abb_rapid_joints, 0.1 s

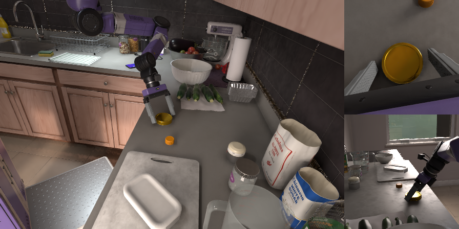R joints 2 87 115 137 143 59 -70, 469 -421 20, 4 -56 -83, -100 -8 0, 105. Torso joints 466. Camera 11 -1025 509, 55 65 -53, 79 -61 7
MoveAbsJ [1.8,87.0,115.1,136.5,143.5,59.3,-69.7], vmax, fine, tool0;
g_MoveTo 105.0;
Set_torso [466.1];

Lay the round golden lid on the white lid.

MoveAbsJ [2.1,87.2,115.0,136.4,143.2,59.6,-69.6], vmax, fine, tool0;
g_MoveTo 76.5;
